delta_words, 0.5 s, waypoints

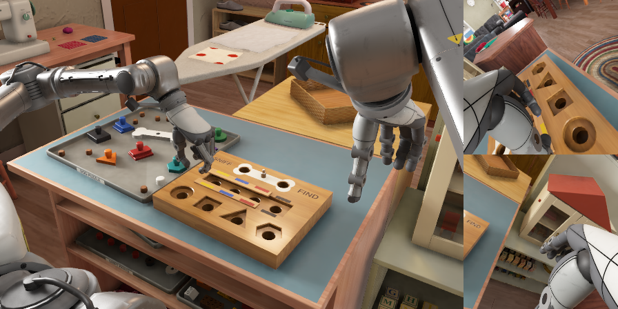R 203 320 501, 0 100 0, 71 0 70, 104, tips 9 -10 133, 25 112 135, 7 113 135, -11 113 131. L -81 516 823, 5 100 -3, -79 5 61, 18, tips 16 -26 123, 17 -74 124, 7 -47 80, -11 -44 71. Camera 611, 0 50 87, 100 -1 0

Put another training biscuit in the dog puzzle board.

R left 1 tipaway 0 L left 114 down 19 away 29 cw 6 close 1t500500500i501500500m500500499r500500500
